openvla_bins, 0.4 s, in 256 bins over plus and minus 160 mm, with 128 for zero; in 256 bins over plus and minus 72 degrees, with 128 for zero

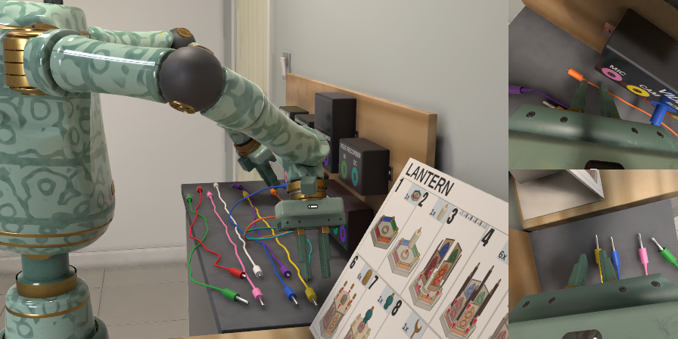R 103 171 1059, 9 97 -21, -98 5 -18, 23. L 49 35 1683, 47 76 45, 50 19 -84, 23. Base. Camera 442, 0 -98 -21

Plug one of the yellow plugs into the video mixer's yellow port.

122 143 132 129 134 129 53 142 145 140 128 128 128 0 128 128 128
